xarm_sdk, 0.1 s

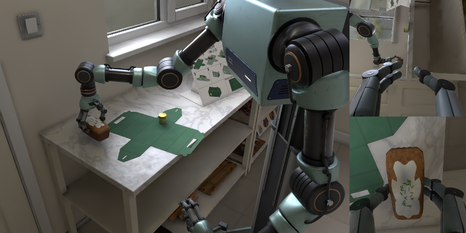R 590 -352 84, 0 0 -100, 79 62 0, 62, tips 0 -41 146, 12 37 147, -12 37 147. L 291 79 0, 27 -96 0, 0 0 -100, 24, tips 0 21 146, 12 -20 147, -12 -20 147. Base. Camera 451 734 748, -16 -84 -51, -98 18 1
right.set_servo_cartesian([590.3, -351.7, 83.6, 179.9, 0.1, 128.0])
right.set_gripper_position(415)
right.move_thumb(0.0, -41.5, 145.9)
right.move_index(11.5, 36.8, 146.7)
right.move_middle(-11.5, 37.4, 146.8)
left.set_servo_cartesian([290.6, 78.7, -0.2, -90.0, -0.2, -164.4])
left.set_gripper_position(164)
left.move_thumb(0.0, 21.5, 145.7)
left.move_index(11.5, -19.9, 146.6)
left.move_middle(-11.5, -19.9, 146.6)
base.move(0.0, 0.0, 0.0)

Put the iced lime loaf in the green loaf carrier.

right.set_servo_cartesian([561.7, -353.8, 94.5, 179.9, 0.1, 118.9])
right.set_gripper_position(310)
right.move_thumb(0.0, -34.7, 144.9)
right.move_index(11.5, 31.0, 145.7)
right.move_middle(-11.5, 32.5, 146.3)
left.set_servo_cartesian([290.5, 78.6, -0.2, -90.0, -0.3, -164.4])
left.set_gripper_position(166)
left.move_thumb(0.0, 21.8, 146.1)
left.move_index(11.5, -20.1, 147.0)
left.move_middle(-11.5, -20.1, 147.0)
base.move(-0.2, -0.1, 0.0)
